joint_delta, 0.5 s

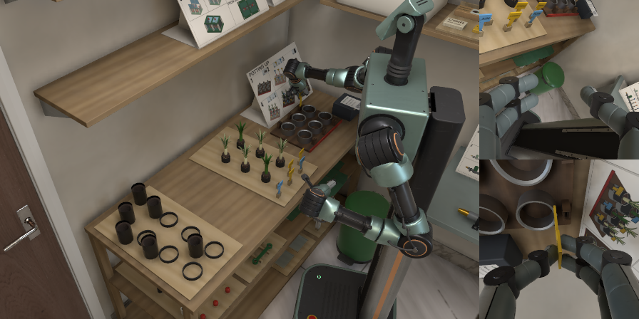R joints 11 45 65 13 -85 9, 394 -696 143, -17 -49 -86, 92 -39 4, 0, tips 0 -7 144, 12 7 146, -12 7 146. L joints -35 6 138 64 -97 55, 207 50 254, -8 -84 -53, -73 -31 60, 44, tips 0 31 145, 12 -30 147, -12 -30 147. Torso joints 849. Base. Camera 198 1221 1409, 19 -72 -67, -97 -26 0

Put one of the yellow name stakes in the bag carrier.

R565497374480576449500t500524485i500479489m500480490 L499501500501501500501t500500500i500499500m500499500 B500500500
